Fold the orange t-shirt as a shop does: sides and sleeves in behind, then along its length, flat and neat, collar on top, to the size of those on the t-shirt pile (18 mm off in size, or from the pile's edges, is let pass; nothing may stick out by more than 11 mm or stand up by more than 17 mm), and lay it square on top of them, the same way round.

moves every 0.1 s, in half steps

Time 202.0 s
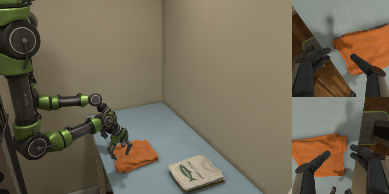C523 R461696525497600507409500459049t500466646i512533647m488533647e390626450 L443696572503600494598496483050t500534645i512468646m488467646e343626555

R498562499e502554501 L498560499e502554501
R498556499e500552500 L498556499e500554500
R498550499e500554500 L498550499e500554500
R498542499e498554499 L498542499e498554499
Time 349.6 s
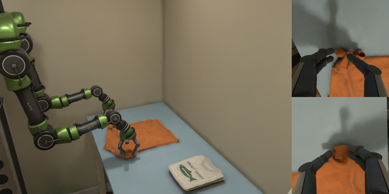C523 R469710550500600500400500491037t500472646i512527647m488527647e374656512 L431710648500600500599500513032t500525645i512476647m488476647e333657614

R499530502 L499530497
R498526499 L497526497500498500500
R498518499 L499518497
R498510499 L498512499
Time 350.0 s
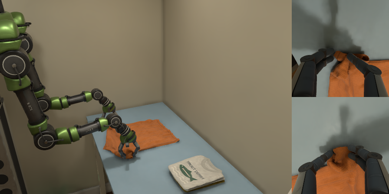C523 R469714551500600500400500491037t500472646i512527647m488527647e374656512 L431715648500600500599500514032t500525645i512476647m488476647e333657614

hold
hold
hold
Rt500501500i500499500m500499500 Lm500501500
Rt500506498i500496499m500495499 L498500499t500495499i500504499m500505499
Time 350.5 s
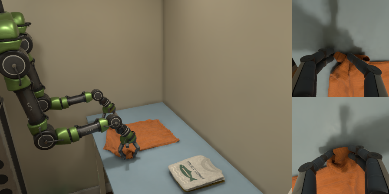C523 R469715551500600500400500491037t500473646i512526647m488526647e374656512 L431716648500600500599500514032t500525645i512476647m488476647e333657614

R498500499t500514495i500489497m500489497 Lt500487496i500510497m500511497
Rt500522492i500483495m500482495 Lt500479492i500517494m500517494
Rt500520493i500484495m500484495 Lt500481493i500516495m500516495
Ri500489497m500488497 Lt500489496i500510497m500510497
